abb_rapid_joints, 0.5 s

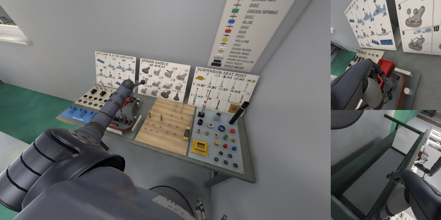R joints -50 12 -5 99 125 -31 135, 230 -164 702, 95 -2 -30, -5 98 -22, 96, tips 15 -12 123, 21 106 124, 4 106 125, -13 107 122, -28 104 102. L joints 16 42 3 81 9 -80 57, 517 595 863, 1 0 -100, -41 -91 0, 1, tips 18 -33 107, 19 -55 107, 7 -43 74, -10 -40 66, -21 -39 60. Torso joints 740. Head 32 49. Camera 118 41 1449, 56 35 -75, 52 -85 0
T_ROB_R: MoveAbsJ [-49.9,11.9,-5.0,99.5,125.2,-31.2,134.6], vmax, fine, tool0;
T_ROB_R: g_MoveTo 96.0;
T_ROB_R: Set_thumb [15.0,-12.1,123.1];
T_ROB_R: Set_index [21.1,105.7,124.2];
T_ROB_R: Set_middle [4.0,106.3,125.3];
T_ROB_R: Set_ring [-12.5,106.7,121.6];
T_ROB_R: Set_little [-28.1,104.4,102.2];
T_ROB_L: MoveAbsJ [15.9,42.3,3.3,81.1,9.2,-80.1,56.7], vmax, fine, tool0;
T_ROB_L: g_MoveTo 0.8;
T_ROB_L: Set_thumb [17.6,-33.4,106.6];
T_ROB_L: Set_index [18.8,-55.2,107.3];
T_ROB_L: Set_middle [6.6,-43.2,73.7];
T_ROB_L: Set_ring [-9.5,-40.4,66.5];
T_ROB_L: Set_little [-21.5,-39.2,59.6];
Set_torso [739.8];
Set_head [31.6,48.7];

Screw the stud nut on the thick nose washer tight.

T_ROB_R: MoveAbsJ [-49.9,11.9,-5.1,99.5,125.2,-31.1,134.7], vmax, fine, tool0;
T_ROB_R: Set_thumb [14.9,-12.0,123.1];
T_ROB_R: Set_ring [-12.6,106.7,121.6];
T_ROB_L: MoveAbsJ [9.1,55.2,3.5,73.3,59.1,-55.5,-9.9], vmax, fine, tool0;
T_ROB_L: g_MoveTo 0.0;
T_ROB_L: Set_thumb [18.1,-40.9,103.7];
T_ROB_L: Set_index [20.2,-49.6,104.4];
T_ROB_L: Set_middle [6.6,-43.3,68.6];
T_ROB_L: Set_ring [-9.5,-40.4,61.8];
T_ROB_L: Set_little [-20.5,-39.7,56.2];
